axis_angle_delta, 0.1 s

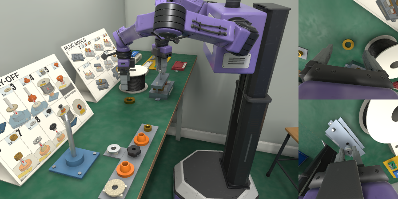R 351 -18 126, 0 0 -100, 72 -70 0, 27. L 515 106 104, 0 0 -100, 5 -100 0, 94. Base. Camera 340 1093 553, 6 -88 -48, -100 -6 -1

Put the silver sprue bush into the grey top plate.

right position: 0.1 0.0 -0.1; rotation: -0.20 -0.94 0.27 0.1; gripper: 1.7
left position: 0.0 0.0 0.0
base: 0.0 0.0 0.0
